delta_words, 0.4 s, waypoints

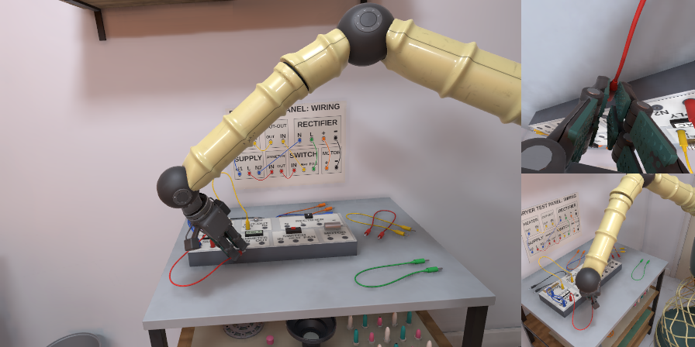R -89 419 735, 41 84 36, -66 0 75, 10. Camera 499, -2 30 95, 100 6 0

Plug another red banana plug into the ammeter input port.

R right 12 up 37 away 26 tipnear 16 ccw 8 tipleft 16 close 10
